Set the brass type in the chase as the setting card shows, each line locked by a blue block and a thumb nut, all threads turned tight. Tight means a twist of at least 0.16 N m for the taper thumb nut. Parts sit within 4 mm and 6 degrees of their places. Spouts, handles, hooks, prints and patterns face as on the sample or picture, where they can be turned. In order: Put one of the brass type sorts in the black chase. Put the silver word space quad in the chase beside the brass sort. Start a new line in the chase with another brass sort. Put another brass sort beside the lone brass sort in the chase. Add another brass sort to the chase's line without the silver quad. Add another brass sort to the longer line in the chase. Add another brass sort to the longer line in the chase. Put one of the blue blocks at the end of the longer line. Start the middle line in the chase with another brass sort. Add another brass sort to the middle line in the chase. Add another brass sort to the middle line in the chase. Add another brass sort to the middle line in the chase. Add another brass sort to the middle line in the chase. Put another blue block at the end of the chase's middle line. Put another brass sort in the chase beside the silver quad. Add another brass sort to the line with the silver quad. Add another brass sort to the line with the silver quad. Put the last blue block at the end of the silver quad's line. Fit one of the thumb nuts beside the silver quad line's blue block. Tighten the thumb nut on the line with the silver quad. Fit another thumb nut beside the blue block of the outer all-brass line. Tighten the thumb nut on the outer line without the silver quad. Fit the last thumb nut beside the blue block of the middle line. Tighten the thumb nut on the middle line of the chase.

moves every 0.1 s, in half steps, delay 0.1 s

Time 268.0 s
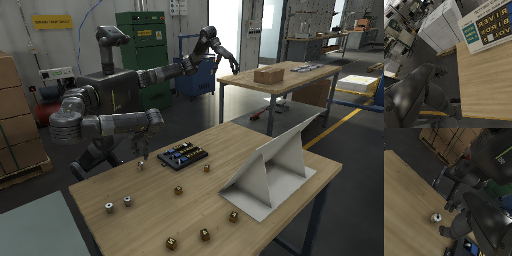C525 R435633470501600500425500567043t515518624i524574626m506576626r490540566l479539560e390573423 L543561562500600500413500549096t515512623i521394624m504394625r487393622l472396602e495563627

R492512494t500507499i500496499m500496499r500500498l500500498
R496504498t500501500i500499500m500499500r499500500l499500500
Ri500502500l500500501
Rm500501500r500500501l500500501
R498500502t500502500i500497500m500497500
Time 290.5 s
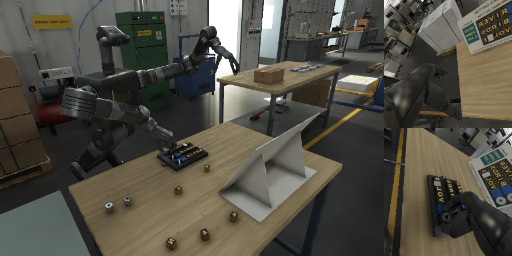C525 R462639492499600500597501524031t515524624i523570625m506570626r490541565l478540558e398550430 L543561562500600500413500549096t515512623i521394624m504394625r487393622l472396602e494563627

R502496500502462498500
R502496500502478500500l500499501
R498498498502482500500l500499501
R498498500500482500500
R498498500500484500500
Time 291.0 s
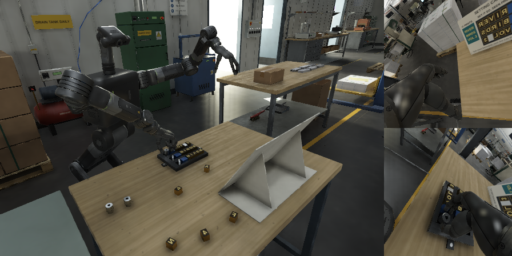C525 R462639492499600501585500553031t515524624i523570625m506570626r490541566l478539560e399542434 L543561562500600500413500549096t515512623i521394624m504394625r487393622l472396602e495563627

R498498498500484500500e516472524
R498498498500484500500e504494504
R500500500500482500500
R498500500500482500500
R496498500500482500500
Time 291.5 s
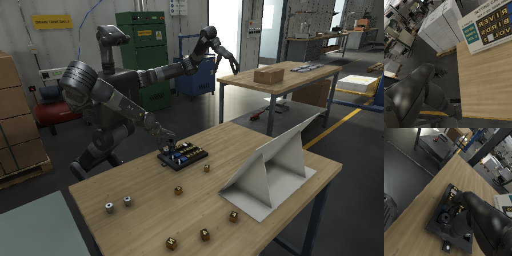C525 R463639492499600500574500567031t515524624i523570625m506570626r490541566l479539560e401541435 L543561562500600500413500549096t515512623i521394624m504394625r487393622l472396602e495563627

R496498498500482500500
R496498500500472500500
R498498500500454500500
R498500500500440500500
R498498498502432498500
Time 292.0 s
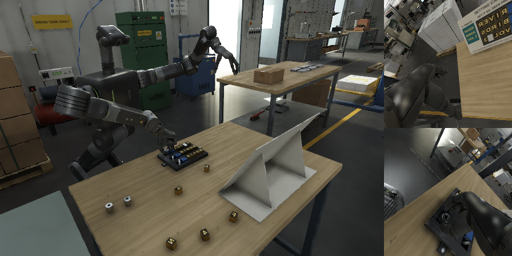C525 R462639492499600500556501583031t515524624i523570625m506570626r490541566l479539560e397556428 L543561562500600500413500549096t515512623i521394624m504394625r487393622l472396602e494563627

R498498500500416498500e536554509
R498498500500400500500
R498498502500390500500e579530543
R498500500500388500500
R498500500500388500500e579506559
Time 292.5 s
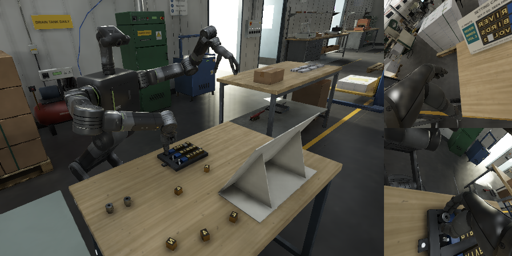C525 R462639492499600500478500598031t515524624i523570625m506570626r490541566l479539560e408570431 L543561562500600500413500549096t515512623i521394624m504394625r487393622l472396602e495563627

R496500500498388500500
R498498500498388498500e569496565
R498498498498388498500
R498498496498388498500e549488559
R498498498496390500500
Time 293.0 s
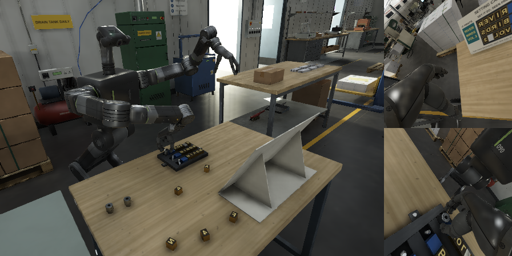C525 R462639492500600501405500531031t515524624i523570625m506570626r490541566l479539560e426571447 L543561562500600500413500549096t515512623i521394624m504394625r487393622l472396602e495563627

R498498498496404500500e527482540
R498500498498426498500
R498498496498456498500
hold
R498498498500498500500
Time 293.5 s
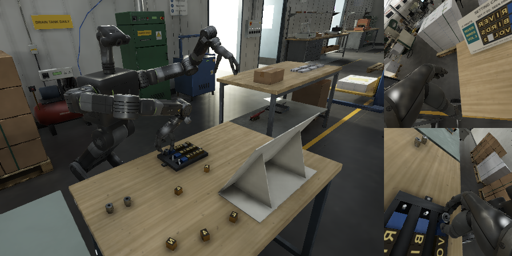C525 R462639492500600499410500456031t515524624i523570625m506570626r490541566l479539560e432568455 L543561562500600500413500549096t515512623i521394624m504394625r487393622l472396602e495563627

hold
hold
R498500500t500503500i500497500m500497500
Rt500505500i500495500m500494500
Rt500505500i500495500
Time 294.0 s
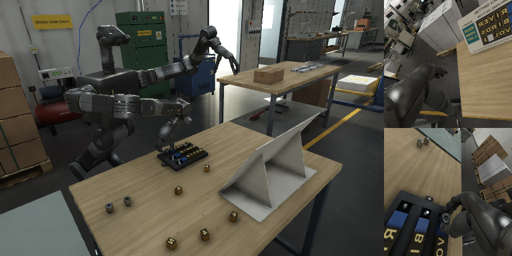C525 R462639492500600500410500456026t515526624i523567625m506567626r490541566l479539560e432568455 L543561562500600500413500549096t515512623i521394624m504394625r487393622l472396602e494563627

Rt500505500i500495500m500494500
Rt500499500i500495500m500494500
Rt500499500i500495500m500499500
Rt500506498i500498499m500497498r500500499l500500499
R498498500500504500500t501516496i499495498m500493497r500500497l501500498
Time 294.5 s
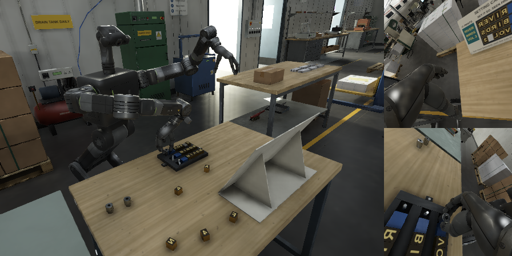C525 R462639492500600500410500456021t515527625i524562626m506563626r490541566l479539560e432568455 L543561562500600500413500549096t515512623i521394624m504394625r487393622l472396602e494563627

R498498500500530500500t502522493i499492497m499490496l501500497
R498498500500560500500t501517496i499493498m499492497r500500497e490506486
R496498498500586500500t502516495m500491496r500500497l501500497
R496498500500600498500i498492498r500500497e471514459
R496498500500610498500r500500497l500500498
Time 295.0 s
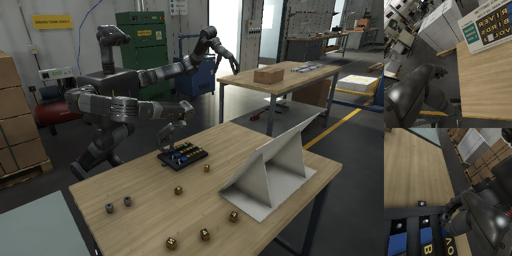C525 R462639492500600499400500504017t514530624i524562625m506563625r490540562l479539556e430570452 L543561562500600500413500549096t515512623i521394624m504394625r487393622l472396602e494563627

R498498498500612500500t503518494i498492497r500500497l500500498e447506441
R498498498502612500500t503520494i499491497m499490496l500500498
R498498500500610500500t503522492i498490496m499489495r500501497l500501498e431496439
R498498500500608498500i498489496
R498498500500608498500l500501499e423486447
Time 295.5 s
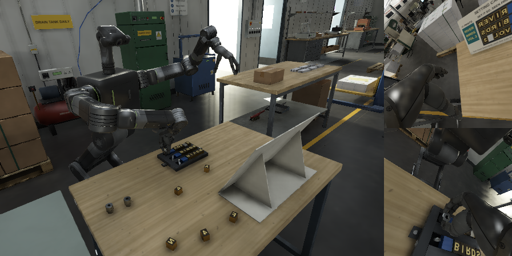C525 R462639492499600499452501588017t515531624i524562625m506563625r490541558l479540553e416572437 L543561562500600500413500549096t515512623i521394624m504394625r487393622l472396602e494563627

R498498500500612498500r499501499l500501499e423472455
R498498500500608500500
R498496500502590498500e450456481
R498498500502574498500r500501499l500501499
R500498500500566500500e492426514
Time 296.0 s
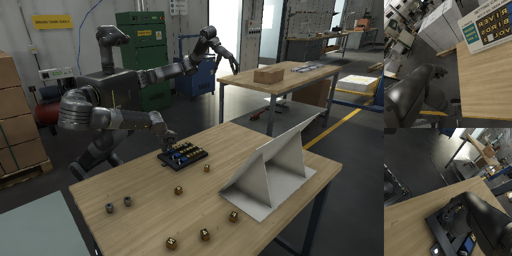C525 R462639492500600500547500588016t515531624i524562625m506562625r490542556l478541551e396561427 L543561562500600500413500549096t515512623i521394624m504394625r487393622l472396602e495563627

R500498500500556500500
R500496500500542500500e521410540
R500496500500532500500e523420542
R498498500500528500500e517452530
R498498500500528500500
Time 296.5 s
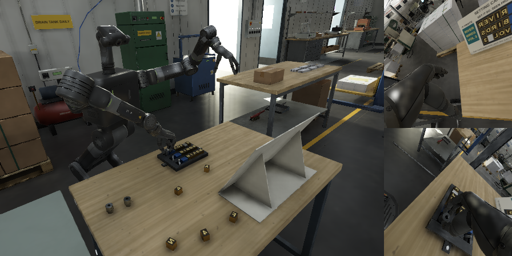C525 R462639492499600500577500564017t515531624i524562625m506562625r490543556l478542551e400541435 L543561562500600500413500549096t515512623i521394624m504394625r487393622l472396602e495563627

R498498500500528500500
R498498500500530500500t504522493r500501500e479562464
R498496500500530500500
R498498500500544500500e485576472 Le500502500
R498498500500570500500
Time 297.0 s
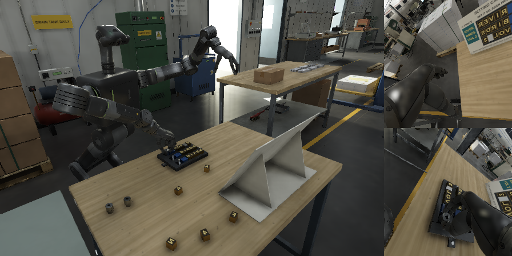C525 R462639492499600500590501543017t515531624i524562625m506562625r490543556l478542551e397551429 L543561562500600500413500549096t515512623i521394624m504394625r487393622l472396602e494563627

R498498498500590500500
R500498498498602498500
R500498500498608498500e585526542
R500498500500612500500e597518562
R500496498500612500500e595508572
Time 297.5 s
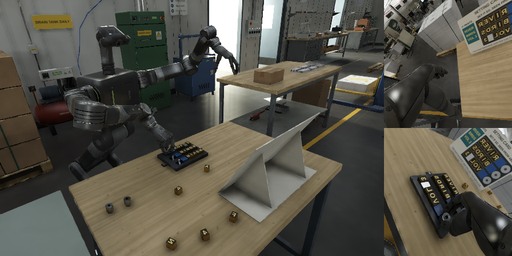C525 R462639492500600501591500458017t515530624i524562625m506562625r490543556l478542551e407566431 L543561562500600500413500549096t515512623i521394624m504394625r487393622l472396602e494563627

R498496498498614500500e585510570
R498498498498608502500e573490573
R498496498498592502500e555472565
R498496498498570500500
R498496498500538500500e516498520
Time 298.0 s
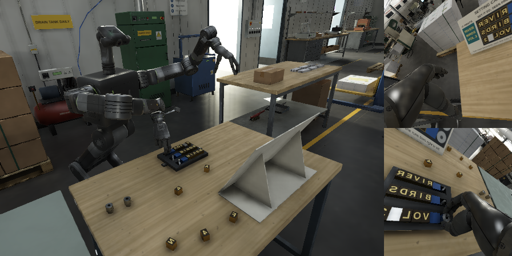C525 R462639492501600500520500402017t515530624i524562625m506562625r490543556l478542551e427566449 L543561562500600500413500549096t515512623i521394624m504394625r487393622l472396602e494563627

hold
Rt505523492m500490496
hold
Rt503515496i499493498m500493498
Rt500504499i500498499m500498499
Rt499499500i500501500m500501500
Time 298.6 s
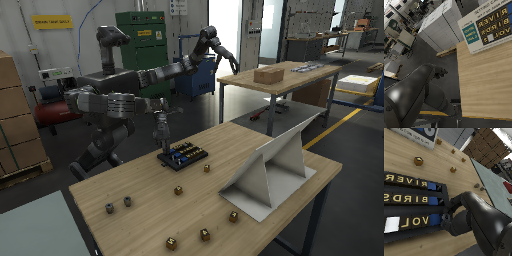C525 R462639492501600500510500400018t515529625i524562625m506563626r490543556l478542551e429566451 L543561562500600500413500549096t515512623i521394624m504394625r487393622l472396602e494563627

Rt500499500i500502500
R498498500500492500500t500499500i500502500m500502500
R498498500500466500500t500499500i500503500m500503500
R496498498500436500500t500495499i500505500m500506499r500499502l500499501
R496498498500410500500r500500504l501498505e459466461
R496498500500394500500t501497500i500503500m500503500r500499504l500499504
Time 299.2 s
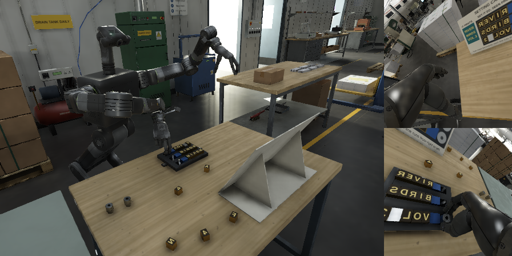C525 R463639492500600500534500406026t514526625i524566625m506567625r490543556l478541551e426564448 L543561562500600500413500549096t515512623i521394624m504394625r487393622l472396602e495563627

R496498500500390500500t501500500r500497504l501498504
R496500500502390500500r500497504l501499504e413480432
R498498500502390500500r500499504l501499504
R498498500500390500500r500501503e417478454
R498498500500392500500r500500502e434462473
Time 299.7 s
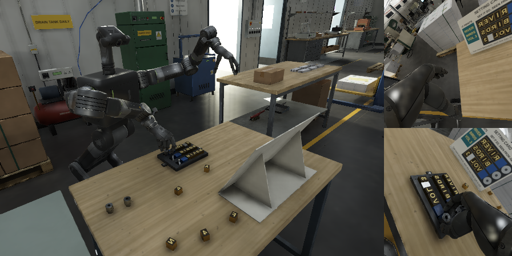C525 R462639492499600500599501488031t515524624i524569625m506570625r490540564l479539558e403555431 L543561562500600500413500549096t515512623i521394624m504394625r487393622l472396602e494563627

R498498500502400500500r500500502e464442499
R500496498504434498500
R502496498504466498500e504456520
R500496500502478500500
R498498500500480500500
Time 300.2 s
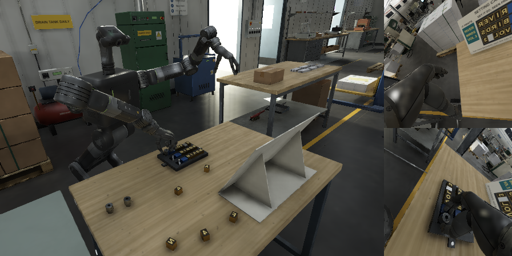C525 R462639492500600500588500548031t515524624i524569625m506570625r490540566l479539559e399545433 L543561562500600500413500549096t515512623i521394624m504394625r487393622l472396602e494563628

R496498500500482500500e516466526
R496500498500482502500e516472524
R498498500500480500500e514480520
R502500500500480498500
R500498498500480498500
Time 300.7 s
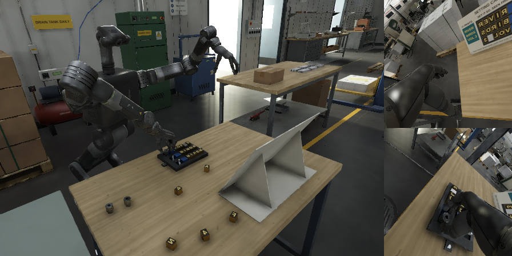C525 R462639492499600500577501564031t515524624i524569625m506570625r490540566l479539559e403537439 L543561562500600500413500549096t515512623i521394624m504394625r487393622l472396602e494563628

R494500498500480500500
R496498498500478500500e477568460
R498498500500460500500e479598458 Le500502500
R498498500500442500500
R496498498500430500500
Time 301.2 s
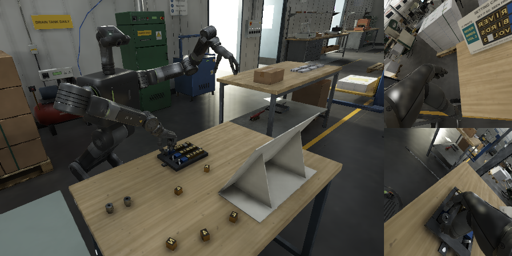C525 R463639492499600500560500580031t515524624i524569625m506570625r490540566l479539559e397555428 L543561562500600500413500549096t515512623i521394624m504394625r487393622l472396602e494563627

R498498500500416500500
R498500500500400500500e556548523
R498498502500390498500
R498498502500388498500e579518549
R496500500500388500500
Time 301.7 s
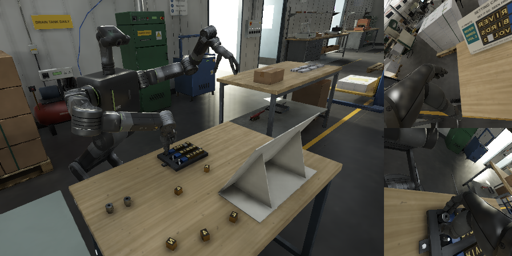C525 R463639492500600500482500598031t515524624i524569625m506570625r490540566l479539559e407571431 L543561562500600500413500549096t515512623i521394624m504394625r487393622l472396602e494562628

R498498498498390500500e577502563
R498500498498388500500
R498498498498388500500e563492565
R496500498498390500500
R498498498498390498500e541482553
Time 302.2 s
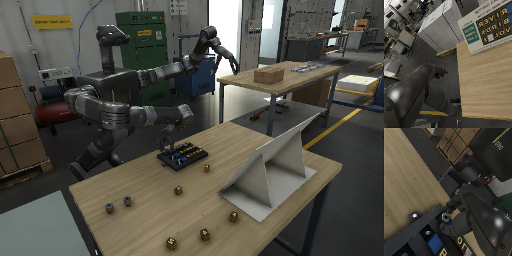C525 R462639492500600501406500535031t515524624i524569625m506570625r490540566l479539559e426572446 L543561562500600500413500549096t515512623i521394624m504394625r487393622l472396602e494562628

R498498498498400498500
R498498498498418500500
R496500498498450500500
hold
R498498498
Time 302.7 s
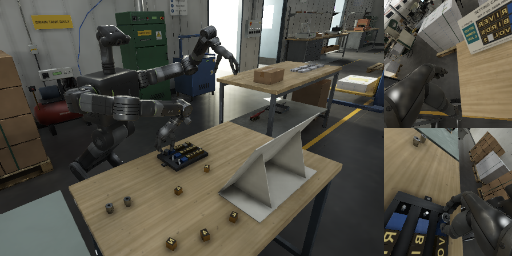C525 R462639492500600500410500457031t515524624i524569625m506570625r490540566l479539559e432570455 L543561562500600500413500549096t515512623i521394624m504394625r487393622l472396602e494562628

R498498498500500500500
hold
R498498500t500501500i500499500m500498500
Rt500504500i500496500m500495500
R498500500m500495500
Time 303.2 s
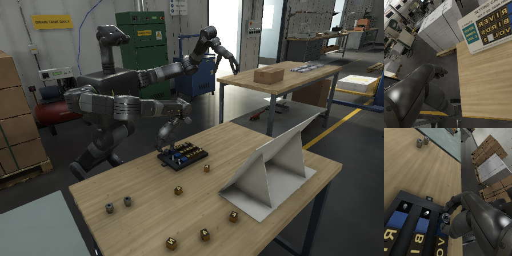C525 R462639492500600500410500457029t515524624i524569625m506569625r490540566l479539559e432569455 L543561562500600500413500549096t515512623i521394624m504394625r487393622l472396602e494562628

Rt500504500i500496500m500495500
Rt500503500i500496500m500495500
R496496500t500503500i500496500m500495500
Rt500499500i500496500m500500499
Rt500503500i499499500m500498499
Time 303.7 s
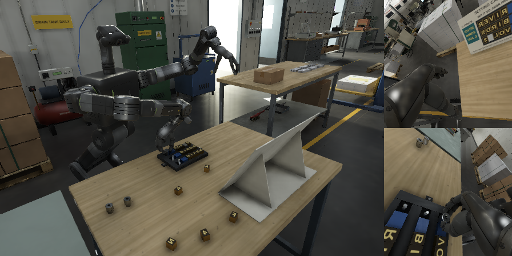C525 R462639492500600500410500457020t515528624i524563625m506563626r490540566l479539559e432570455 L543561562500600500413500549096t515512623i521394624m504394625r487393622l472396602e494562628

R498498500500502500500t501514496i498495498m500493497r500500498l500501499
R498498500500522500500t502521493i498492497m499489496r500500497l501500497e498496498
R498498500500550498500r500500497l501500497
R498498498500576498500t501519494i499490497r500500497l501500497
R498498498500594500500m500490496r500500497e475514466
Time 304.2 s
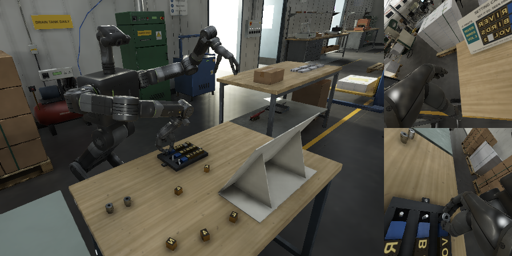C525 R463639492500600499402500481017t516530624i524563625m505562625r490540563l479539556e432570454 L543561562500600500413500549096t515512623i521394624m504394625r487393622l472396602e494562628

R498498498500600500500r500500497l500500498
R498498500500602500500t502521493i498490497m500488496r500500497l500500498e457508449
R498498500502602498500t503524491i498488496m500487494l500501498
R498498500500604498500t503525491m500486494r500501497l500501498e439500441
R498498498500602500500t502526490i498487495
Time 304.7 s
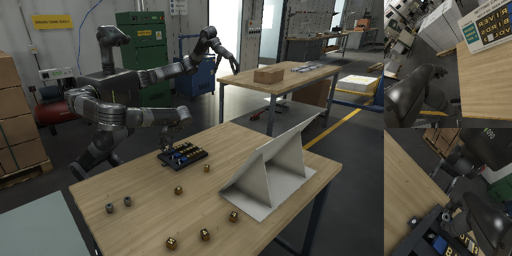C525 R462639492500600500427500568016t515530624i524562625m506562625r490540559l479540553e421573442 L543561562500600500413500549096t515512623i521394624m504394625r487393622l472396602e494562628

R496498498500602500500l500501499e429490447
R496498498500604498500r499501499l500501499
R498498498500602498500e425476457
R498498498500596500500
R498498498500588500500t503527490i497488496r500501499l500501499e454452483
